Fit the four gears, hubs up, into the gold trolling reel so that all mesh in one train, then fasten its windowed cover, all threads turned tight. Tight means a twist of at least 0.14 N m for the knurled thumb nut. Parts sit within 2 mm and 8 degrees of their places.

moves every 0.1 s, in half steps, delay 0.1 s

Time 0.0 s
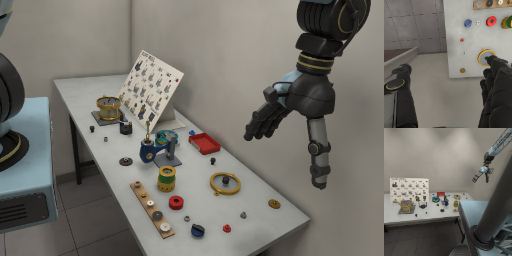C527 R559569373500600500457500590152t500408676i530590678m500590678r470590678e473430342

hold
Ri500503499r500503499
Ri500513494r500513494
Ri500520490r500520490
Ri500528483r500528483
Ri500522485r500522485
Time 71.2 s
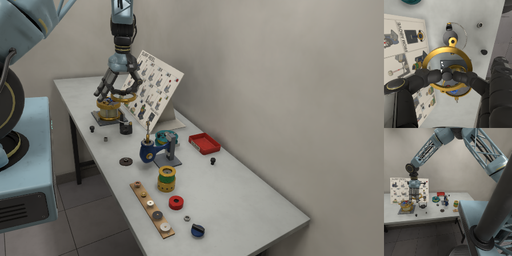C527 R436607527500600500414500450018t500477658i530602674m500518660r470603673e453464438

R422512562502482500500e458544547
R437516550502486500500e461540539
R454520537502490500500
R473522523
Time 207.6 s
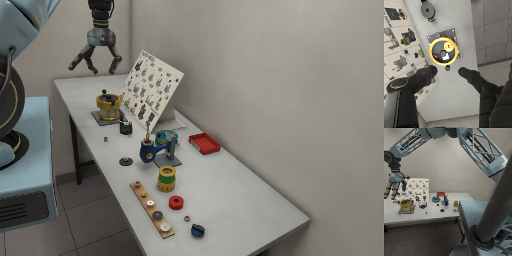C527 R413588542501600500403501474045t500465676i530624657m500533678r470623658e438465443

hold
R500500498
hold
hold
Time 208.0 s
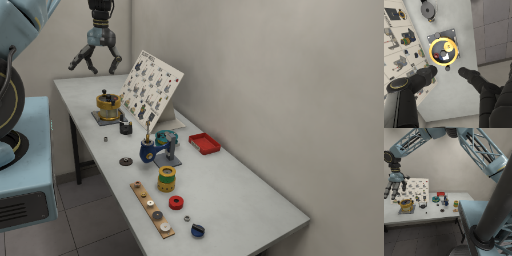C527 R413588542501600500403501474045t500465676i530624657m500533678r470624657e438465443

hold
hold
hold
hold
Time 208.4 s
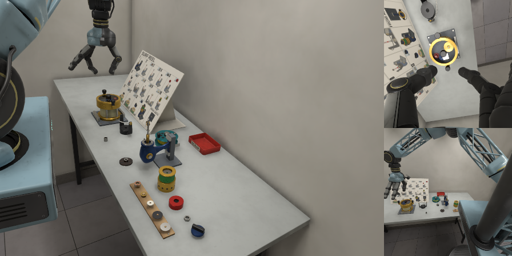C527 R413588542501600500403501474045t500465676i530624657m500533678r470624657e438464443

done
